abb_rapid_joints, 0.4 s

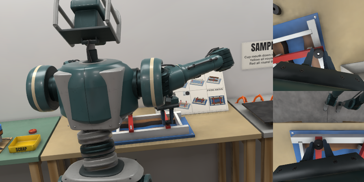R joints 103 56 -121 122 -94 69 -139, 374 -231 984, 0 0 -100, -40 92 0, 30. L joints 92 0 -110 57 -77 75 129, 541 -16 987, 0 0 -100, 96 -28 0, 31. Torso joints 491. Base. Camera -1077 -332 1550, 95 16 -26, 14 -99 -9
T_ROB_R: MoveAbsJ [103.3,55.9,-120.9,121.8,-94.3,69.1,-139.0], vmax, fine, tool0;
T_ROB_R: g_MoveTo 29.6;
T_ROB_L: MoveAbsJ [91.9,0.2,-109.6,57.3,-77.4,74.9,128.5], vmax, fine, tool0;
T_ROB_L: g_MoveTo 30.7;
Set_torso [491.3];
Set_base [0.0,0.0,0.0];

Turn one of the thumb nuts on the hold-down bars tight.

T_ROB_R: MoveAbsJ [102.2,56.5,-119.5,122.2,-94.7,69.6,-93.3], vmax, fine, tool0;
T_ROB_R: g_MoveTo 0.0;
T_ROB_L: MoveAbsJ [90.6,0.4,-107.6,57.2,-79.8,75.8,84.8], vmax, fine, tool0;
T_ROB_L: g_MoveTo 0.0;
Set_base [0.1,0.0,0.0];
